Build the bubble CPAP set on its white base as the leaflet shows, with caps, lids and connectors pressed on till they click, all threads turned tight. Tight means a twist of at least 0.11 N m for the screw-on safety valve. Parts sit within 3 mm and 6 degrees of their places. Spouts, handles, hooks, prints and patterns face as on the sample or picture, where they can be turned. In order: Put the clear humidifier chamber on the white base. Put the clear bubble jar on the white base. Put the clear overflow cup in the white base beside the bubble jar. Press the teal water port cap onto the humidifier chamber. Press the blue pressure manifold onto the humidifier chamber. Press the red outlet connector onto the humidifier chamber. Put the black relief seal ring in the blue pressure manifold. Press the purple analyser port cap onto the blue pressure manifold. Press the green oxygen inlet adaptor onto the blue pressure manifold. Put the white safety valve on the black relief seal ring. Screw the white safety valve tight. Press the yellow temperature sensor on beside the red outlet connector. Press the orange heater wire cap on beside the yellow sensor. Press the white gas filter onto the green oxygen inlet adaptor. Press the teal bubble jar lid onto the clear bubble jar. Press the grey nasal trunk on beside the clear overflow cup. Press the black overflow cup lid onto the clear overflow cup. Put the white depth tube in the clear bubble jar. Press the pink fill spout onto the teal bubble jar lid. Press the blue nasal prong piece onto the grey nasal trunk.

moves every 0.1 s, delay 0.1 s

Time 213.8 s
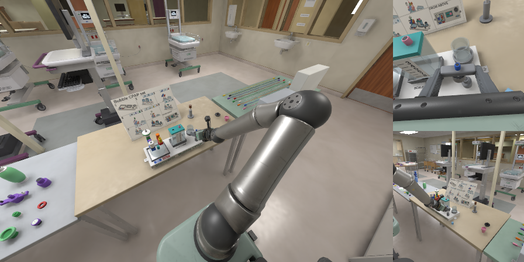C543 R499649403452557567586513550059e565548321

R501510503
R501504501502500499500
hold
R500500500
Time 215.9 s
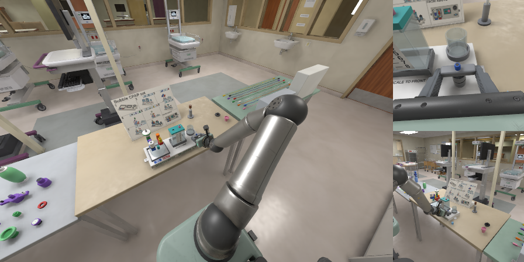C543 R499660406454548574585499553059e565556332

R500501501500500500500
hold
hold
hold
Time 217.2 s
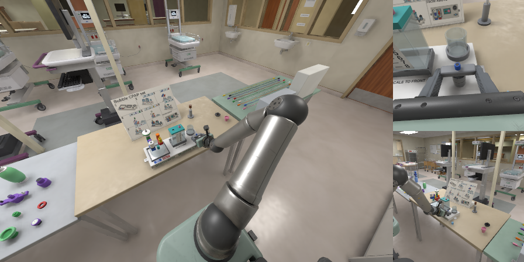C543 R499660406454548574585500553059e566556331

hold
hold
R502494497
R506483492501500500500
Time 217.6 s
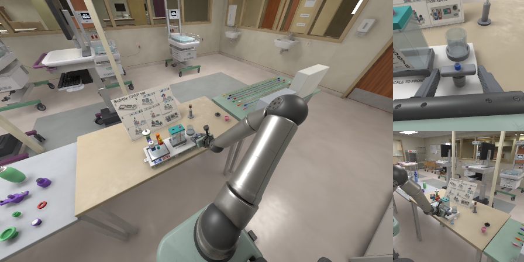C543 R499660406454548574585500553069e566556331

R507474497497501499500
R504470512490503498500
R501478530483505497500
R501492543478508496500
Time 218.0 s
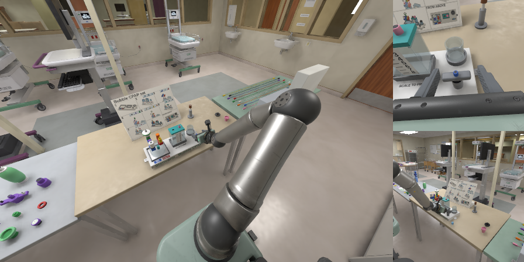C543 R502650406456554572586502551069e562546322

R500503550475510494500
R498508551475511493500
R498511550476512493467
R500517549477513492500
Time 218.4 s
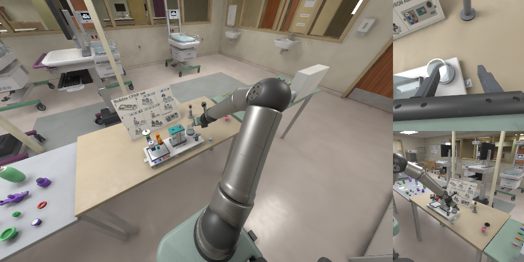C543 R502649427470580553593511536069e544544332

R501520546479513491500
R500522541481512491500
R501521537484510491500
R501520531487508492500
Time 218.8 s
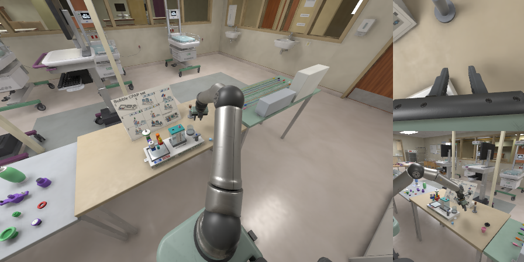C543 R501656445486594531598509517036e525561352

R501516523490507493500
R501508512
hold
R502499501
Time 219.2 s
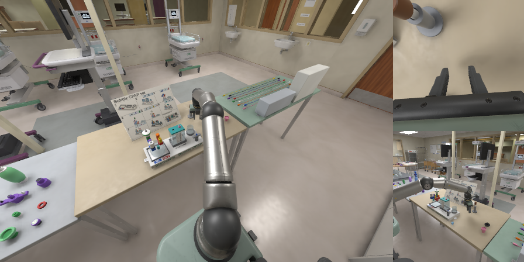C544 R501664457499599513600500504036e516582363

hold
hold
B500499500
B500492500
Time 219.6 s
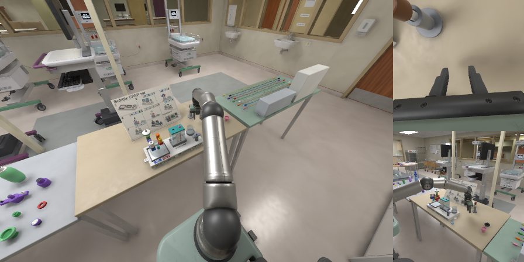C543 R502663458499599514600500504036e516582363

R500500500 B500479500
B501464499
B501453499
B500446499
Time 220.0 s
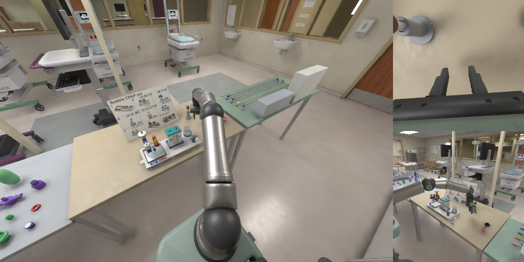C543 R502663458500599514600500504036e518582365

B500442500
B500441500
B501444499
B501452499
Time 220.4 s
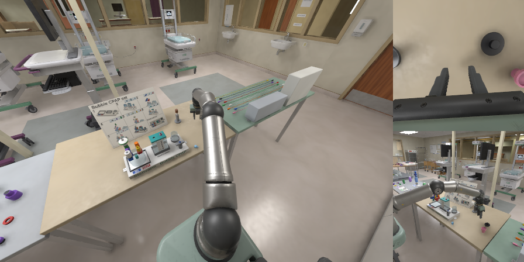C543 R502663458499599514600500504036e516582363

B500462500
B500475500
B500488500
hold
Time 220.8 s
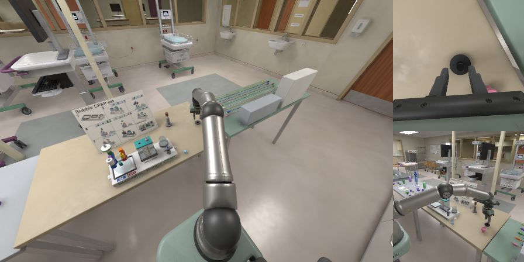C544 R501664457499599514600500504036e515582363

hold
hold
hold
hold
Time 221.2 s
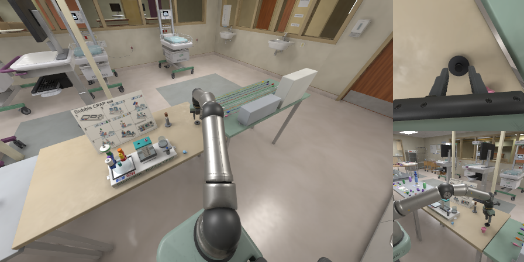C543 R502663458499599514600500504036e516582363

R499500500
R499499499
R499499499499500500500
hold
hold
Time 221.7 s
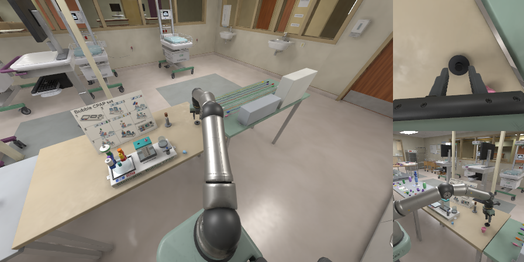C543 R501663457499599513600500504036e516582363

hold
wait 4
R499501499
hold
R500500500
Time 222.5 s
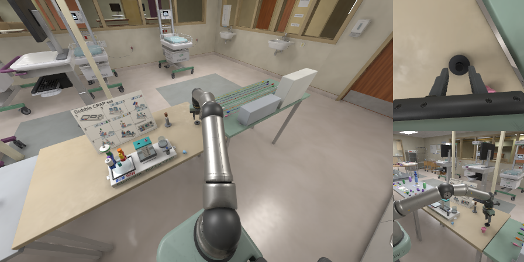C543 R501663457499599513600500504036e515582363

hold
R500502501
R500507501501501500500
R501512500
R501515501
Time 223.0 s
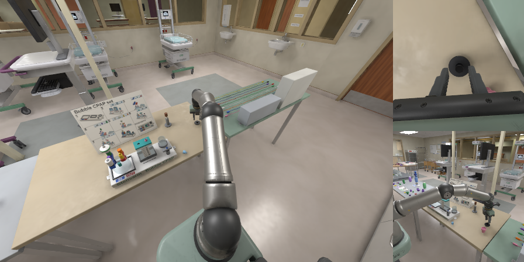C543 R501665457500599514600500503036e515583363

R501515501
R500512501
R500508500
R500506501
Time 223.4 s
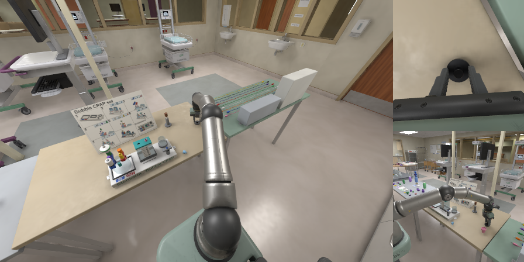C543 R501671458500599514600500503036e515585365

hold
hold
R500500500500500500464
hold
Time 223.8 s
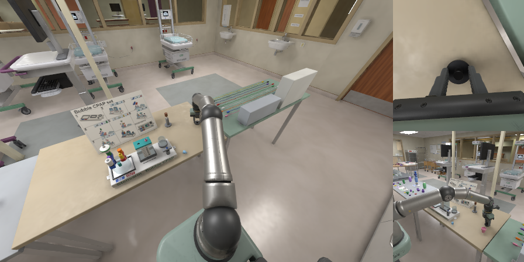C543 R501672458500599514600500503036e515587365

hold
hold
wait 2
R499487498500499500500
R496474493500497500500
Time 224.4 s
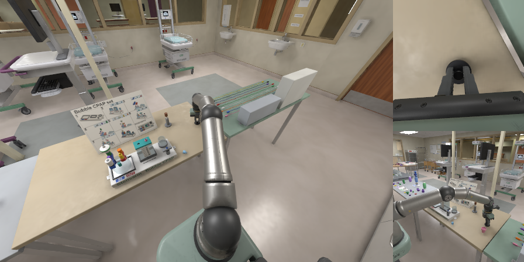C543 R501672458499599514600500503016e515587365

R486467482499491500500
R476467473498484499500
R470467468498481499500
R468468467499480500500
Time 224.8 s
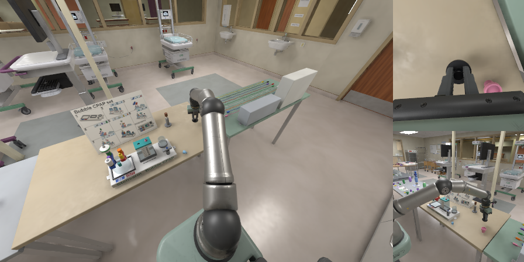C543 R495659451498599513598499518016e515573359

R468472466499479500500
R466475463498478500500
R464481462498477500500
R464485461499477500500
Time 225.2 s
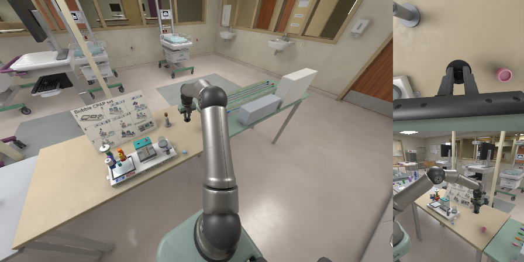C543 R481646435495599510588500548016e513557349

R463490460500477500500e499481483
R462494460500476501500
R463498460500476501500
R462501459500476501500
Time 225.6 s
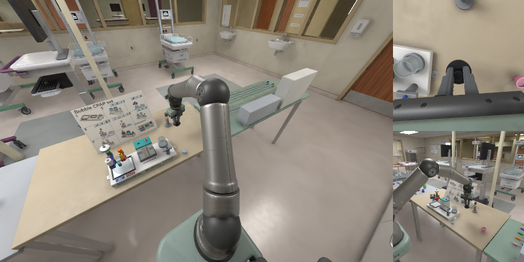C543 R464642417492599508565500576016e512548341

R463504461500476501500
R466508464500478501500
R474512472500483501500
R482515480500488501500
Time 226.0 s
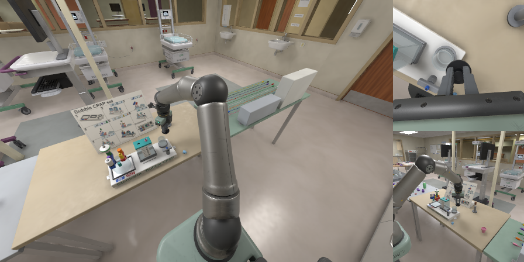C543 R448643400488599504533500594016e509545337

R491510491
hold
R500500500500500500500
hold
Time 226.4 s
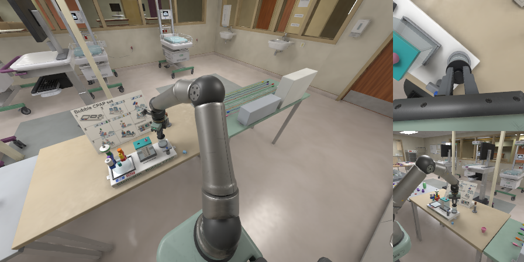C543 R443648395487599503523500597016e507545338

hold
hold
R500502500
R500504500
R500505500
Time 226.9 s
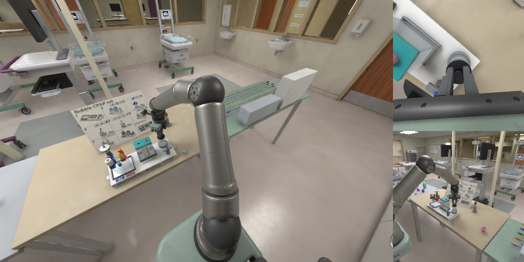C543 R443648395487599503523500597016e507546338

R500506500
R500506500
R500506500
R500505500
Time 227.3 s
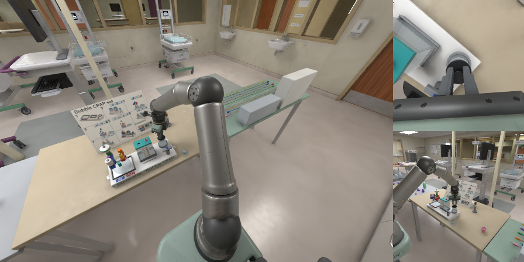C543 R443651395487599503523500597016e507547339

R499505500
R500507500
R500509500
R500512500
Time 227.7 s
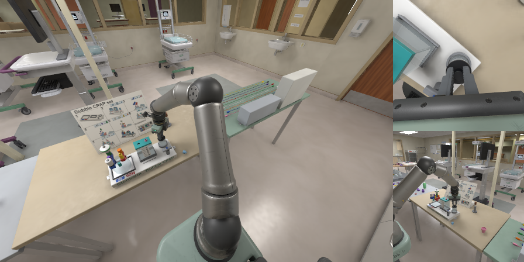C543 R443651395487599503523500597016e506547340

R500514500
R500516500
R500518500
R499501501
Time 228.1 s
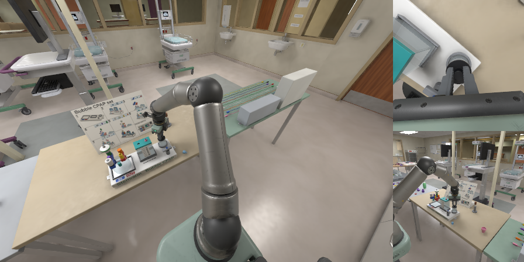C543 R443652395487599503523500597016e506547340

R499501500
hold
hold
hold
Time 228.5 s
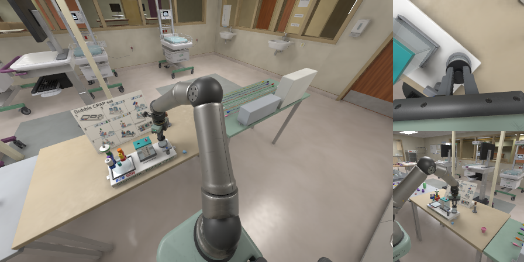C543 R443651395487599503523500597016e506547339

hold
R500501500500500500510
hold
hold
R500501499
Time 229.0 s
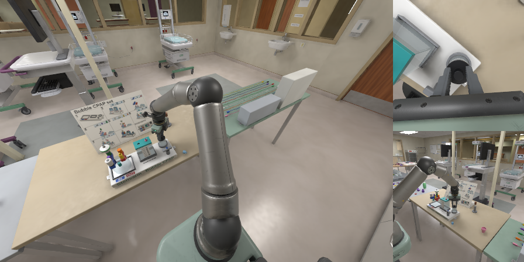C543 R443652395487599503523500597026e506547339

R500499500
R501489502
R501478508500503501515
R501477525502511502500
R499483544504518503500
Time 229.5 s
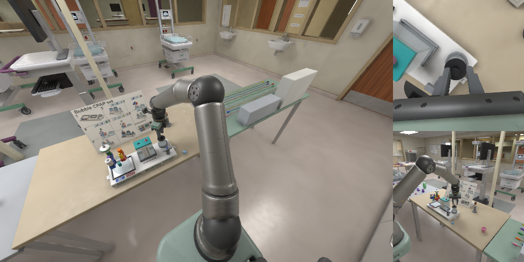C543 R443645398486599504527500596041e507546338

R499489553505521504500
R500494556506522505500
R499497556506522506500
R499499557505522507500
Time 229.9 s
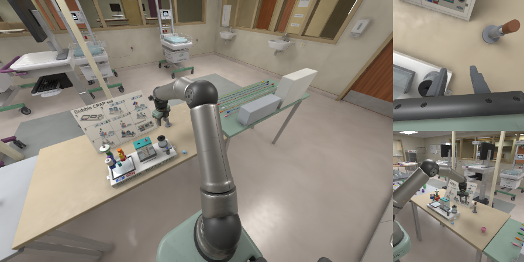C543 R443641421483597517556496582041e504551343

R499500555505521507500
R499500552505520507500
R499500543504517507500
R500500533503513505500
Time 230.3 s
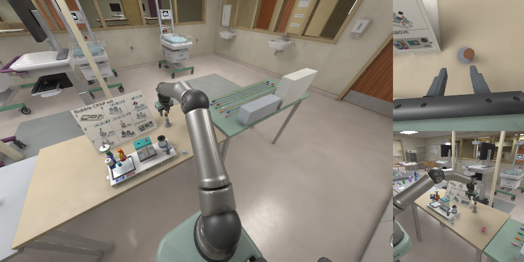C543 R443641445480594529579498561041e499562351

R500500518502507503500
hold
hold
hold
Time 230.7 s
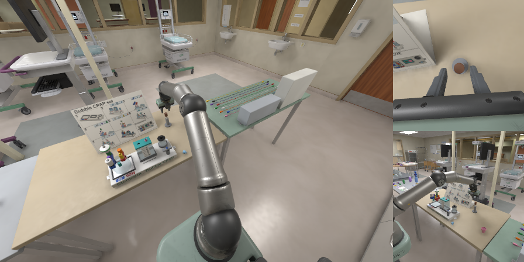C543 R443641451479592532585500553041e496568354

R500505501
R500510501
R499514502500500499500
R498514503
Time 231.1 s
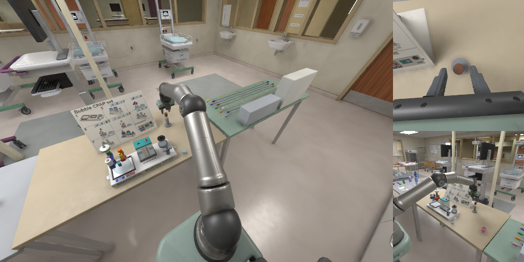C543 R443644451479592532585500553041e496569355

R498513503
R499510502
R500506501
R500504500
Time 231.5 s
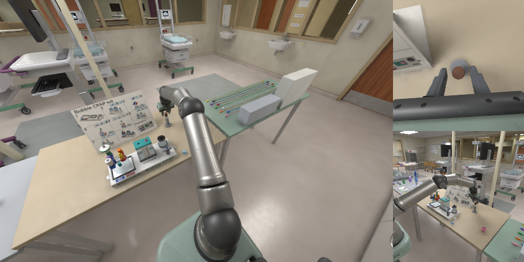C543 R442649453480592532585500553041e495573356

hold
hold
R500500500500500500460
hold
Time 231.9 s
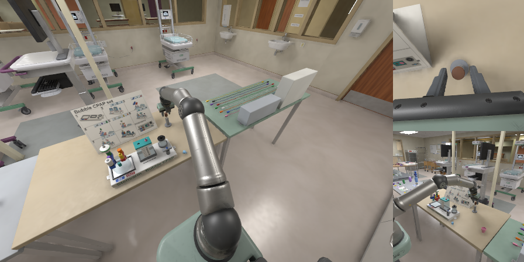C543 R442649453480592532585500553041e495573356

hold
hold
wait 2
R500486500
R500470500
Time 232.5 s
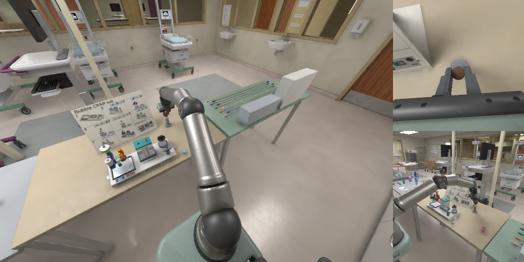C543 R442649453480592532585500553021e495573356

R500456500
R499450498500499500500
R496450489499495499500
R494455478499490498500e507479489
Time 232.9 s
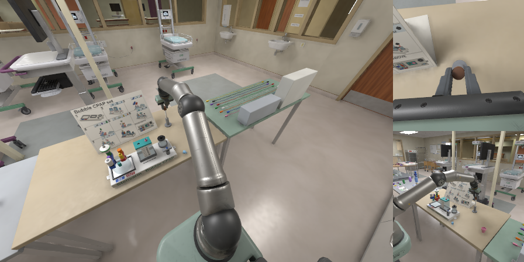C543 R442632452480592532584500554021e495568353

R490464466498484498500e511472484
R488471455497480497500e511469480
R485476450497477497500e512471478
R485480448498476498500e512474478
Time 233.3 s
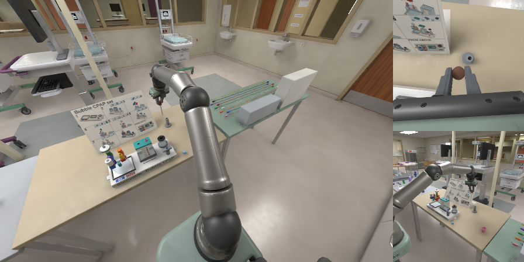C543 R438615438477594525570498571021e499556346

R486484447498476499500
R485488446498475499500
R484492445498474500500
R484495444498474501500
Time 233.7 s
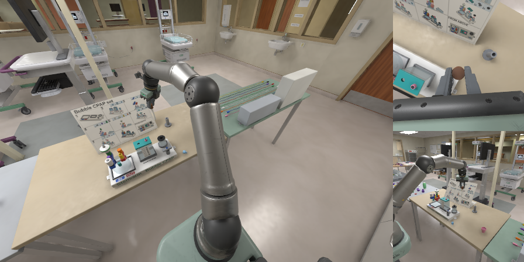C543 R431607414472595513538499592021e504545336

R484497444498475502500
R484500445499475503500
R484505446499475504500
R486508449499476504500
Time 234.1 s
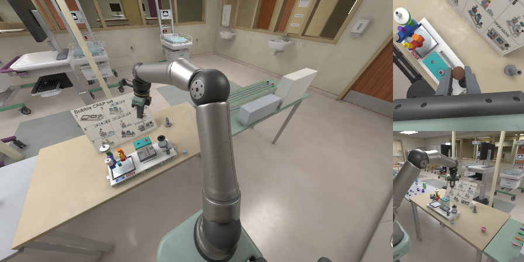C543 R424606389467594500500500600021e509538328

R489512461500482503500
R493515473500488503500
R496510487500494502500
hold
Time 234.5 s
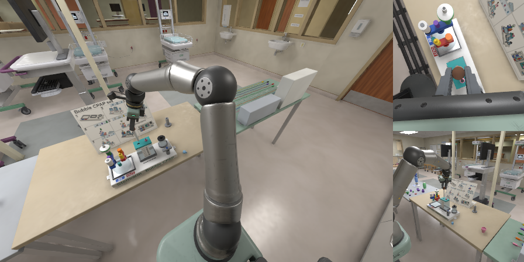C543 R419610373464593490474500596021e511536325

hold
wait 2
R500500500
R500501500
R501502500501500498500
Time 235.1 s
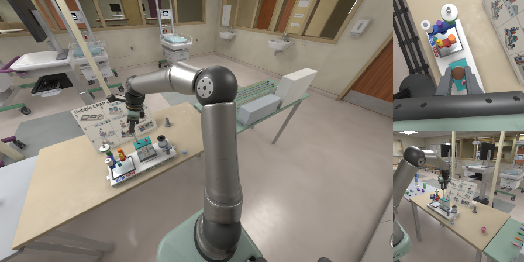C543 R419612370463592489471500596021e511536325

R501503500
R500504500
R500505500
R500506500
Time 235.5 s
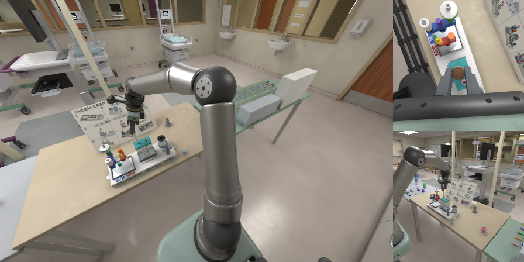C543 R419613371465593490471499596021e511536325

R500506500
R500505500
R501506500
R501507500
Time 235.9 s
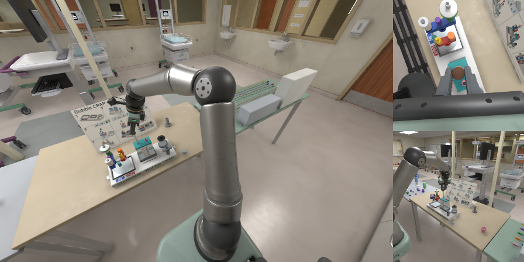C543 R419615371465593490470499596021e510536326

R501506500
hold
hold
R500508500
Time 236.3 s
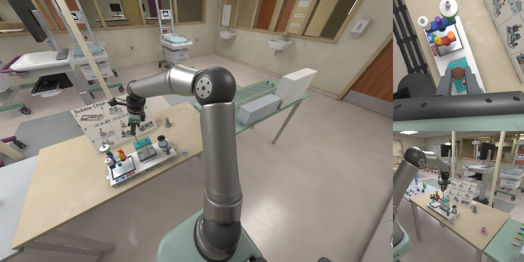C543 R419616370464593490470499596021e511536326

R500514500
R500518501
R501519501e501506509
R501519500
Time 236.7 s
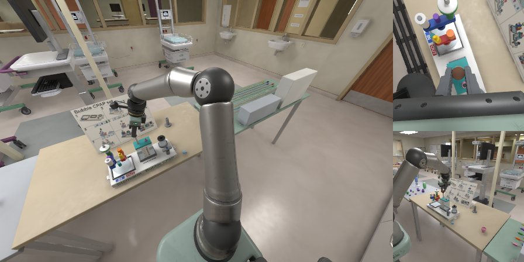C543 R419620371464593490470499596021e510537328

R501520500
R500520500
R500520500
R500518500
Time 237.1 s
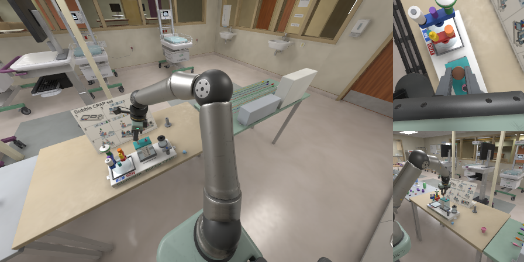C543 R419627371464593490470499596021e510539331

R500516500
R500514500
R500511500
R500508500
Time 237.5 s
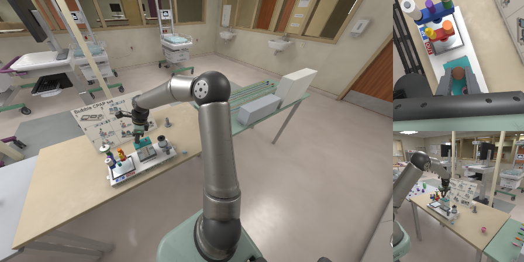C543 R419632371464593490470499596021e509541333

hold
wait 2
R500505500
R500507500
R500509500
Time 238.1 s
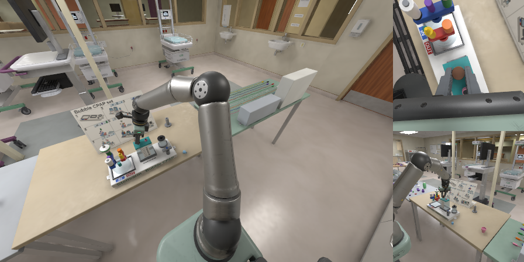C543 R419633371465593490470499596021e509541333

R500509500
R500509500
R500510500
R500511500
